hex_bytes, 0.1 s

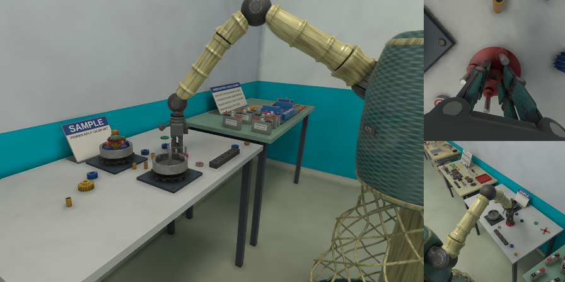R -145 459 1153, -1 100 0, -7 0 100, 25. Base. Camera 483, 1 33 94, 100 -3 0

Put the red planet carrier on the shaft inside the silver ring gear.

8038057C4800800800FFF800800800
